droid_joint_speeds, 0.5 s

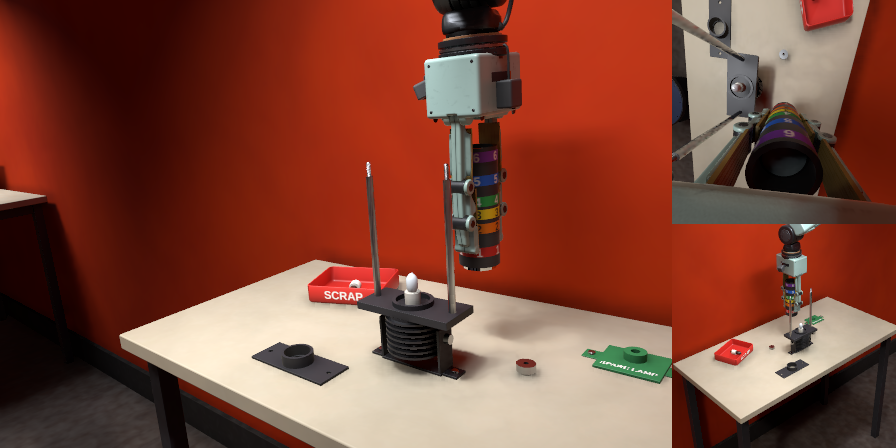R joints -10 57 70 0 53 -79, 990 172 174, 1 0 -100, 100 0 1, 57. Torso joints 153. Camera 296 -209 378, 71 67 -22, 67 -73 -9

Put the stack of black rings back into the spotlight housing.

[-0.11, -0.24, 0.47, 0.00, -0.23, 0.11, 0.73, 0.000]
